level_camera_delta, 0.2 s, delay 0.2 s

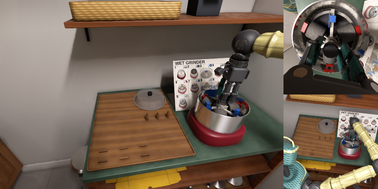R 376 359 520, 1 100 0, 14 0 99, 48. Base. Head 8 34. Camera 567, 0 56 83, 100 0 0

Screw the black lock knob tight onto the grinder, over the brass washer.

R500500500500403500500 B500500500 E500500
